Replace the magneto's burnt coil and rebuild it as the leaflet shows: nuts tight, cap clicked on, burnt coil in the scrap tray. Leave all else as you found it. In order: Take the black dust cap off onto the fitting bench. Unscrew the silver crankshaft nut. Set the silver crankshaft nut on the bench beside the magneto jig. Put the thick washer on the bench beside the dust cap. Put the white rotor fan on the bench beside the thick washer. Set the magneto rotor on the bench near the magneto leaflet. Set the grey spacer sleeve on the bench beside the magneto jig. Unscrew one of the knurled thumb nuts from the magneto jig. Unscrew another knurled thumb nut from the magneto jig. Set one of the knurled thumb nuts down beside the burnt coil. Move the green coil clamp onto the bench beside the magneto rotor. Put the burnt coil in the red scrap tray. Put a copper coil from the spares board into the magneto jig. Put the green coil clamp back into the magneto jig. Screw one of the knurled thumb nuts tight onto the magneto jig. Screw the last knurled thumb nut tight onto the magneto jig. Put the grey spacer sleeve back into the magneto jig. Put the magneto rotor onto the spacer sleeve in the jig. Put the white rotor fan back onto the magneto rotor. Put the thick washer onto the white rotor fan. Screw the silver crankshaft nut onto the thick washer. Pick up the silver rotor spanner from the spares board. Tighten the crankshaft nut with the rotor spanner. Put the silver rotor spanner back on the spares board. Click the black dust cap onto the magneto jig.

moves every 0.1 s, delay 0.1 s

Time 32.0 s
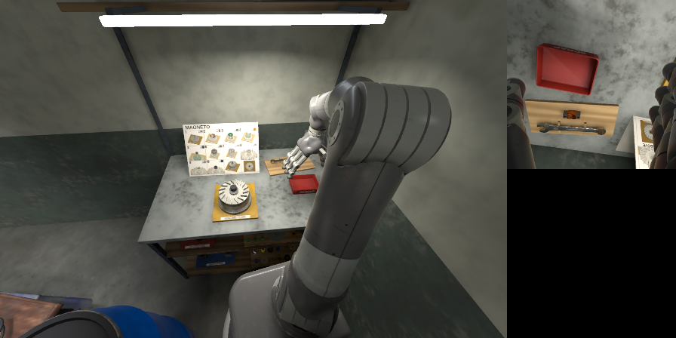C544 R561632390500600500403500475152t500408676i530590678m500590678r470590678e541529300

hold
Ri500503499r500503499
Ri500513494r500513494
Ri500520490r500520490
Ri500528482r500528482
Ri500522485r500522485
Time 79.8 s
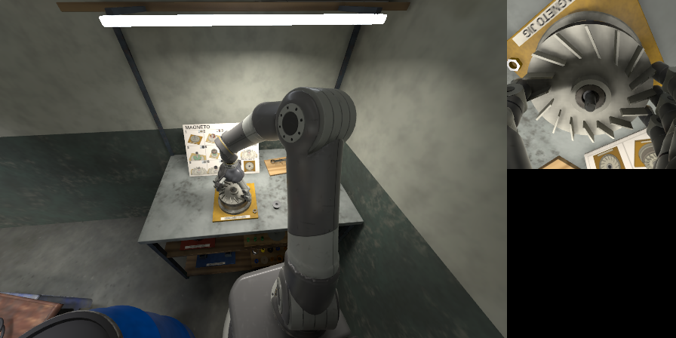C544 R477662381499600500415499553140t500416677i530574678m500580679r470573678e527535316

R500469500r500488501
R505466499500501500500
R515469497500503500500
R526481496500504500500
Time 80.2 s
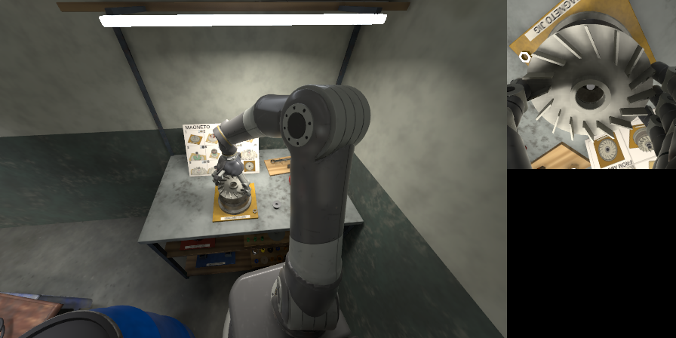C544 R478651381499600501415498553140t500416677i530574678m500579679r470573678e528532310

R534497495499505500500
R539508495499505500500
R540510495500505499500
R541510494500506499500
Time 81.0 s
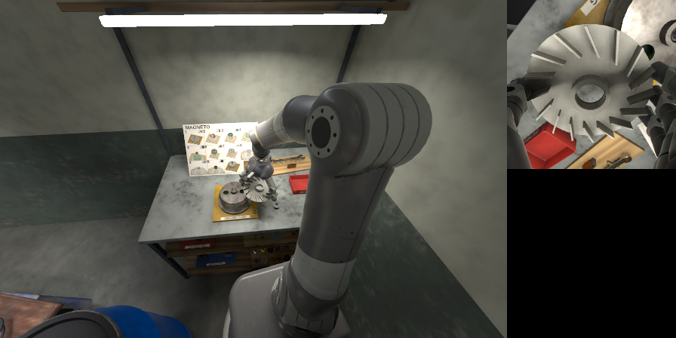C544 R512653376499600501426499567140t500416677i530574678m500579679r470573678e534527296

R539511494500505500500
R535517495500505500500
R525527496500504499500
R514535498
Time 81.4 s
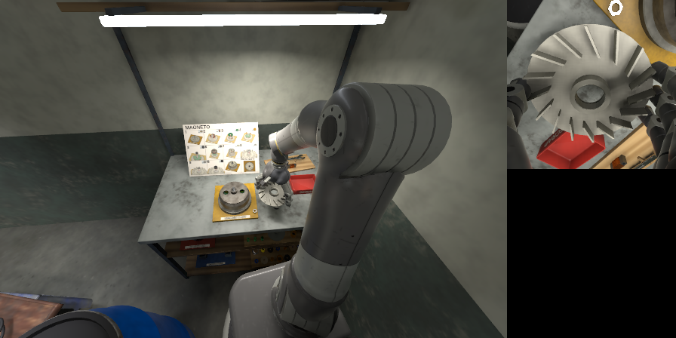C544 R528660374499600501431498572140t500416677i530574678m500579679r470573678e537528299

R505537500
R501532500
R499524500
R499516499
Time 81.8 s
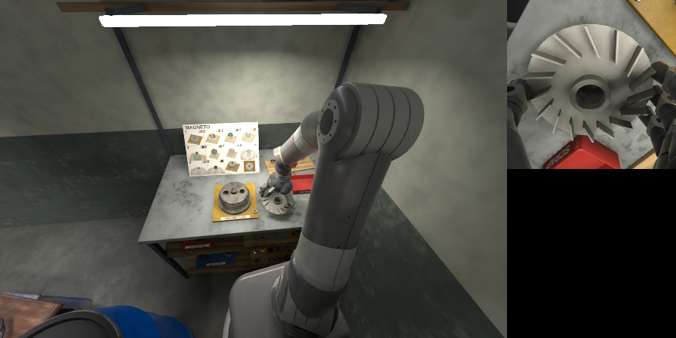C544 R531675373499600500432499573140t500416677i530574678m500579679r470573678e540532309

R500509499
R500504500
hold
hold
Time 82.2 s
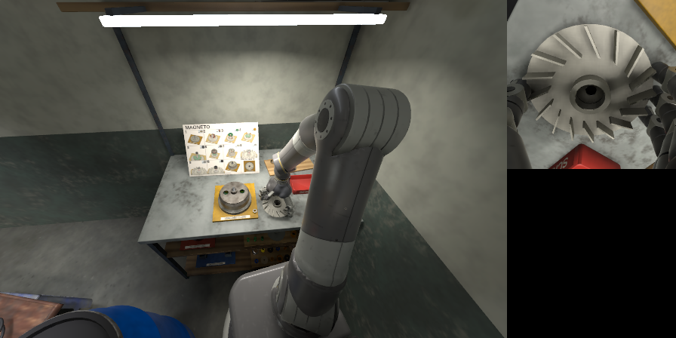C544 R531679373499600501432499573141t500415676i530574678m500580679r470573678e540533311

Rt500515503i500490501m500494501r500491501
Rt500505501i500497500m500498500r500497500
Rt500499500i500501500m500501500r500501500
Rt500498500i500502500m500502500r500502500
Rt500497500i500503500m500504500r500503500
R500499500t500497500i500504500m500504500r500504500
R500497500t500493500i500513501m500507500r500513501
R500493500t500495500m500506500
R500481500i500510500r500510500
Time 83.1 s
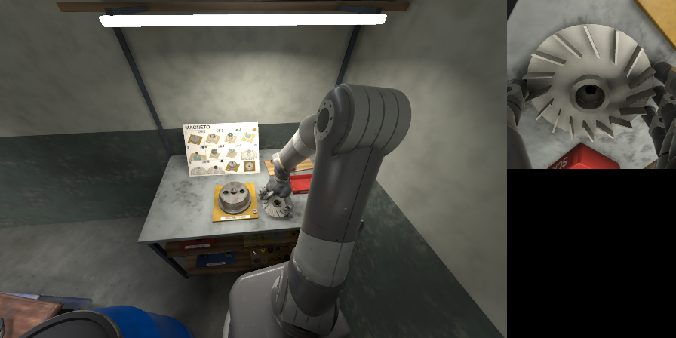C544 R531678373499600501431499573152t500408676i530585678m500587678r470584678e540532310

R500469500m500502500
R500457500
R498452500499500500500
R486455502499497500500
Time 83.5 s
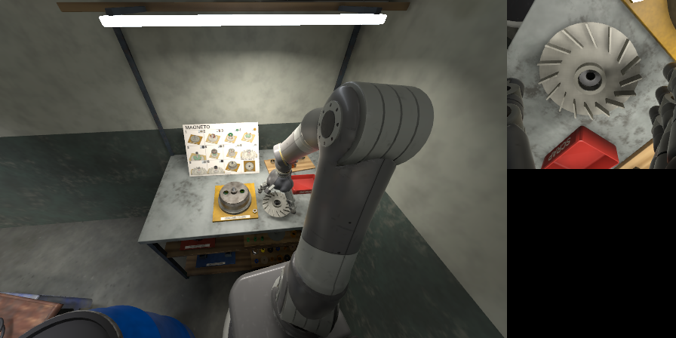C544 R531662373500600501431499573152t500407676i530591678m500591678r470590678e537527297

R472464504499494499500
R459479506499491499500
R450491507499488500500
R447497508499487500500
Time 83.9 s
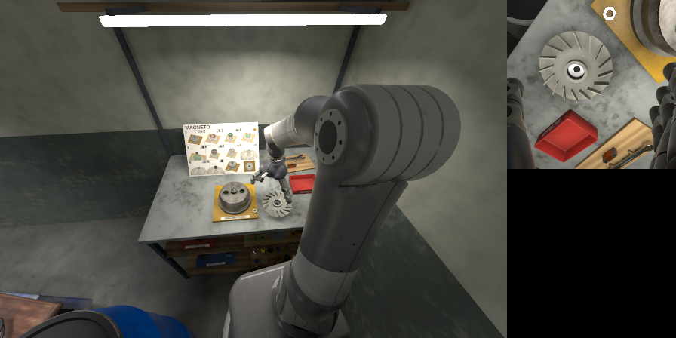C544 R517649375500600501424500565152t500407676i530591678m500591678r470590678e533526294

R447497508500488500500e497505520
R447497507500488501500
R448498507500488501500
R450505507500488501500
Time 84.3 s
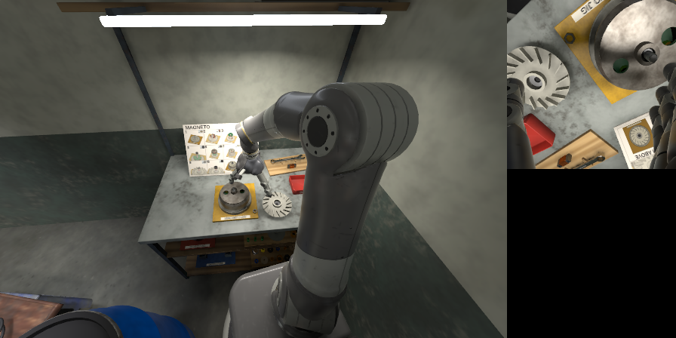C544 R493648379500600500413500549152t500407676i530591678m500591678r470590678e530529304

R456515506500489501500
R473531504
R490543502501498501500
R499541500
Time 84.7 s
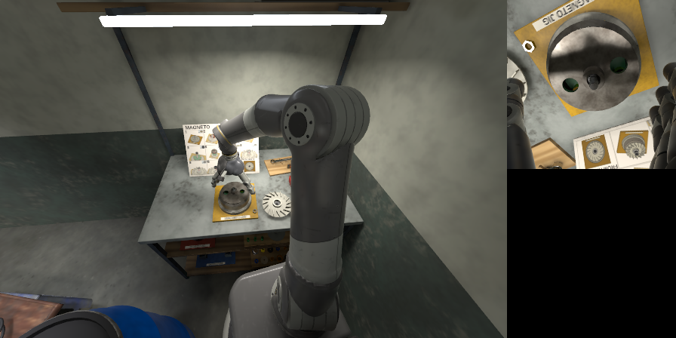C544 R477658381500600499407501538152t500407676i530591678m500591678r470590678e527535317

R502530500
R502519499
R501511499
R501505500500500500500
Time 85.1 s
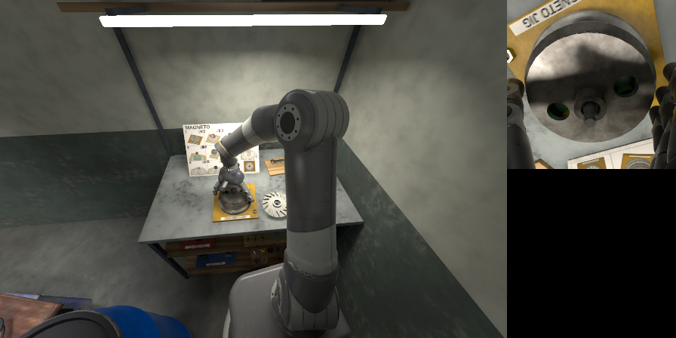C544 R477670381500600500407500537152t500407676i530591678m500591678r470590678e526538322

hold
hold
hold
Rt500506500i500495500m500495500r500495500
hold
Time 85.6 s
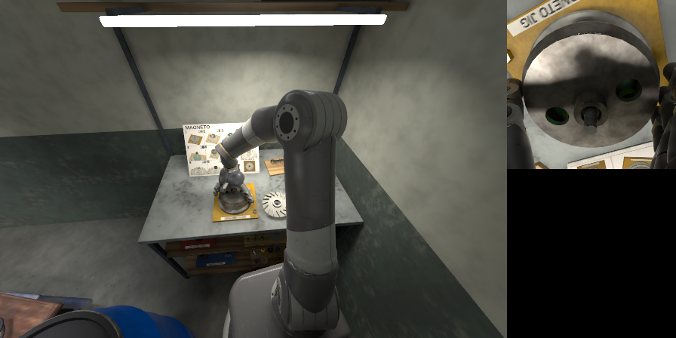C544 R477670381500600500407500537152t500408676i530590678m500590678r470589678e526538322

hold
Rt500501500i500496500m500496500r500496500
Rt500498500i500496500m500496500r500496500
Ri500496500m500499500r500496500
Ri500496500m500501500r500496500
Ri500496499r500496499
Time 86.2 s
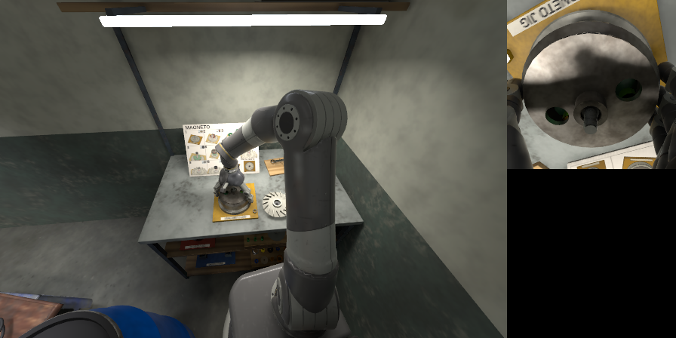C544 R477670381500600500407500537152t500410676i530579678m500585678r470579678e526538322

hold
Ri500500499r500496500
Rt500514504i500494502m500493502r500494502
Rt500529507i500486504m500485504r500487504
Rt500541507i500479504m500479505r500480504
Rm500479504r500479503
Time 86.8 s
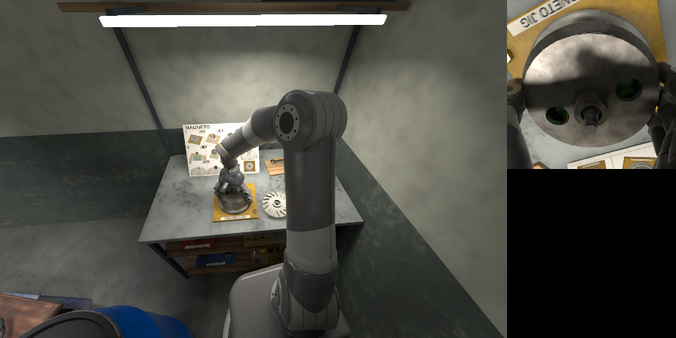C544 R477670381500600500407500537146t500414677i530578679m500583679r470577679e526538322

Rt500539505i500478503m500478504r500478503
R499500500
R499496500t500538505
R499490500
R499479500
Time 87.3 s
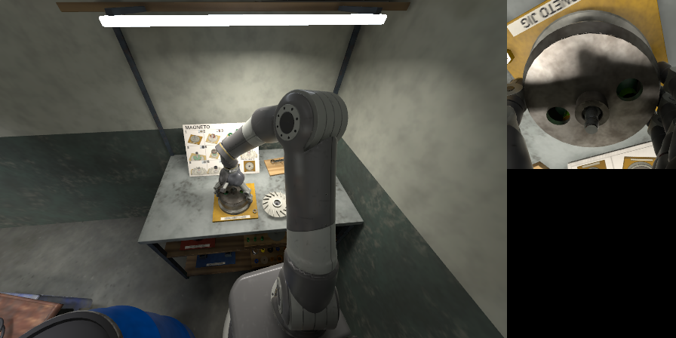C544 R478670380500600499407500537145t500415677i530578679m500583679r470577679e526538321

R500466500
R500457500
R499448500
R495449502
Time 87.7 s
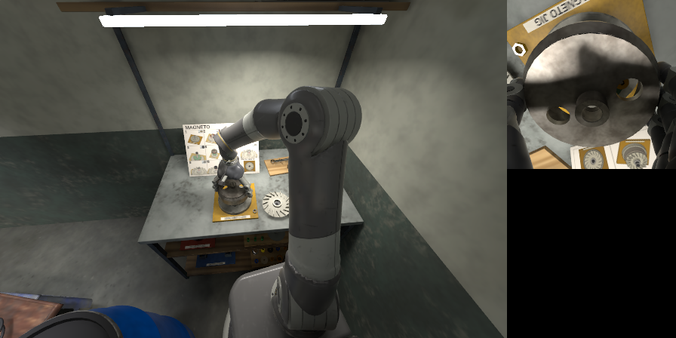C544 R477654380500600500407500537145t500415677i530578679m500583679r470577679e528533312

R486457504
R475473506
R465489508
R461500509
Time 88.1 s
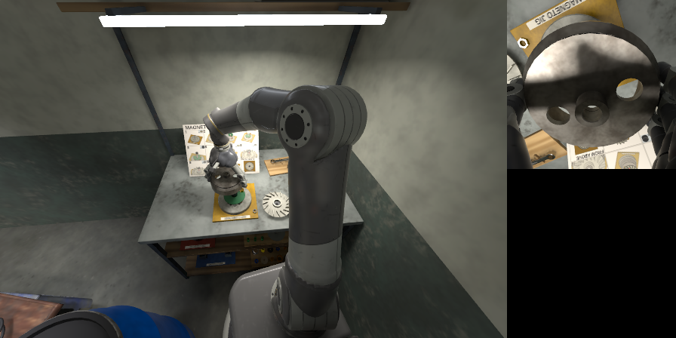C544 R469642383500600500407500537145t500415677i530578679m500583679r470577679e526532311

R460503510
R460502510
R460501509
R461502509e481519521
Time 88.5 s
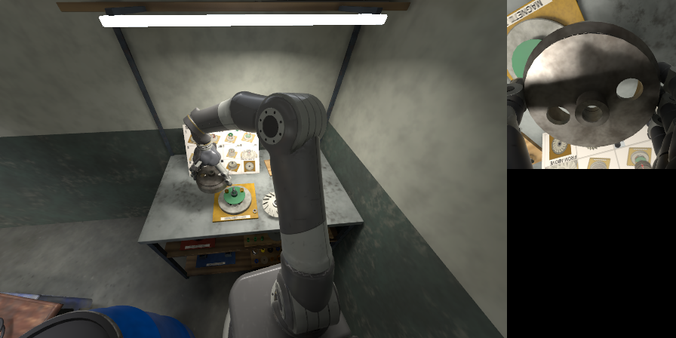C544 R449646387501600499407501538145t500415677i530578679m500583679r470577679e516541324

R461502509
R461501509
R460500509
R461502509m500477504r500478502
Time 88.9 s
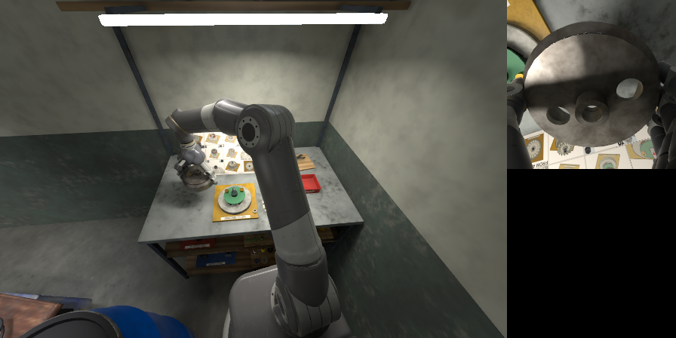C544 R432648392501600499407501537144t500415677i530578679m500583679r470577679e505551333

R461503509
R466509508
R475519506
R486531504
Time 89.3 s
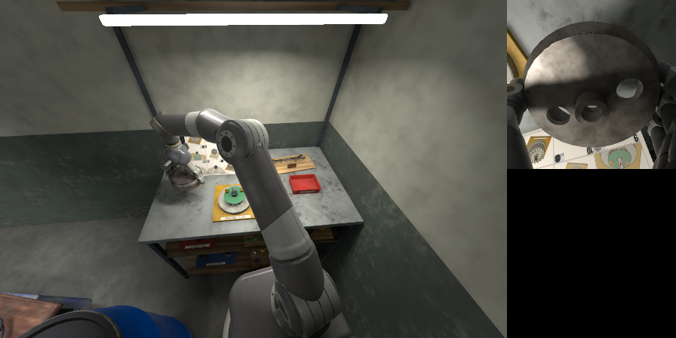C544 R417655395501600499407501538144t500415677i530578679m500583679r470577679e493562338

R495537501
R500536499
R502531500
R502523500t500539505i500479503m500479504r500480503
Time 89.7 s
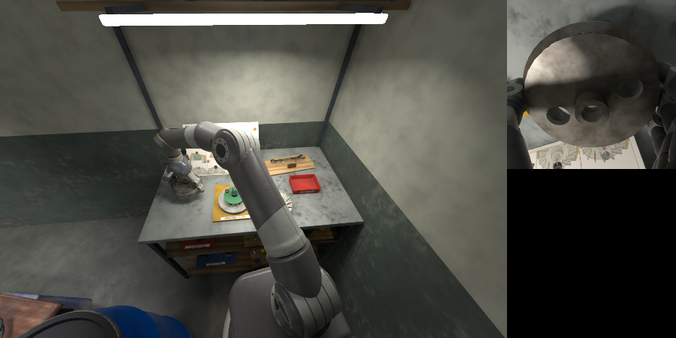C544 R415673396500600499407501537144t500415677i530578679m500583679r470577678e490569342

R502516500
R501508499
R501501500
R501497499
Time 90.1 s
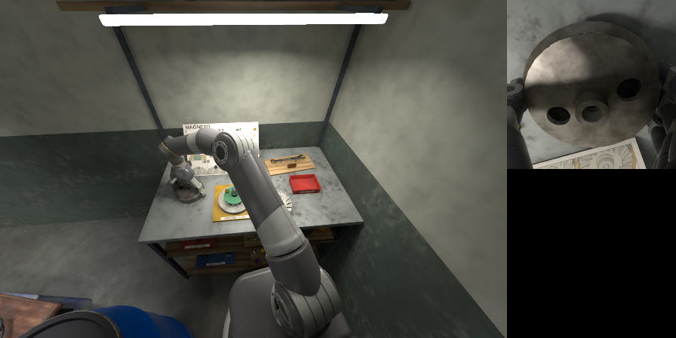C544 R415680396500600500407500537144t500416677i530578679m500584678r470578679e489572343

R501497499
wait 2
R501500499t500519504i500489502m500489503r500489502
Rt500499500i500499500m500499500r500499500
Rt500499500i500501500m500501500r500502500
R501500499t500498500i500503500m500502500r500503500
Rt500497501i500503501m500503501r500503501
R500499500t500495500i500508501m500504501r500505501
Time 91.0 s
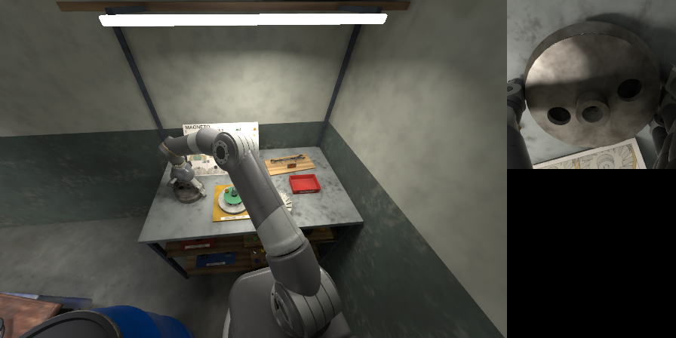C544 R415680396500600500407500537152t500412677i530582678m500588678r470582678e489572343

R500494500t500495499i500508500r500508500
R500487500t500497499m500501500
R500477500
R500471500r500502500e505489496
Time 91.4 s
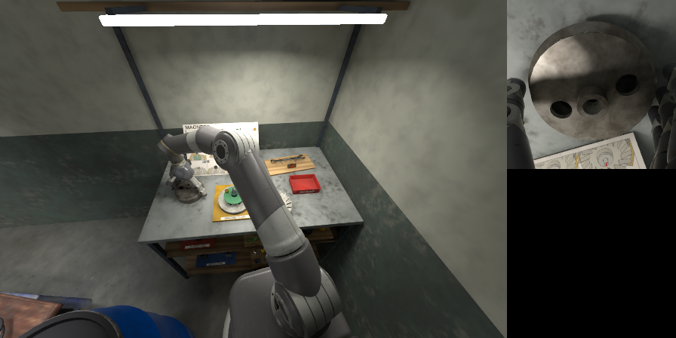C544 R415674396500600500407500537152t500408676i530590678m500590678r470590678e490569342

R501476500i500501500r500501500e505492497
R501484500e502495497
R499493499
hold
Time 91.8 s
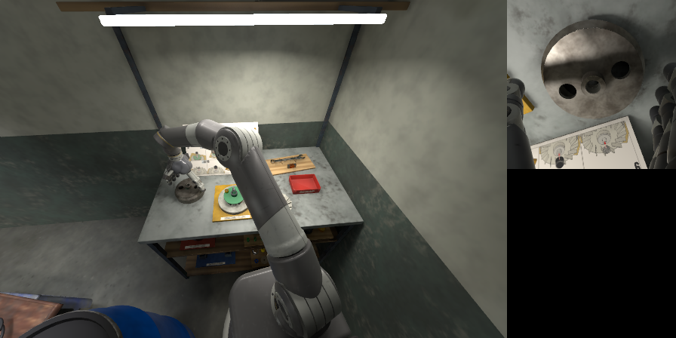C544 R415666396500600500407500537152t500407676i530591678m500590678r470591678e491567341

hold
R501500500
hold
Ri500505497r500505498
Ri500516492r500517491
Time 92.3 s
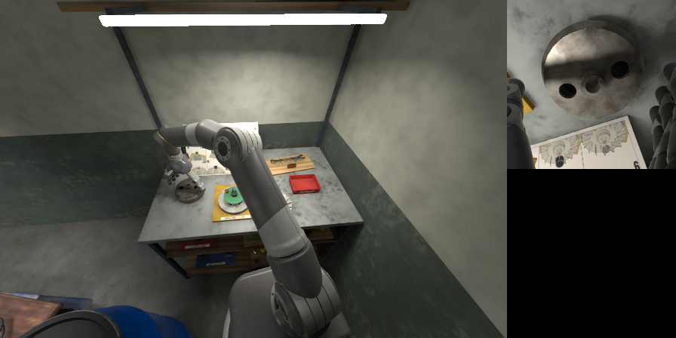C544 R415667396500600500407500537152t500407676i530591678m500590678r470591678e491567341

Ri500524487r500521489
Ri500519489r500525484
Ri500516489r500516489
Ri500511491r500514489
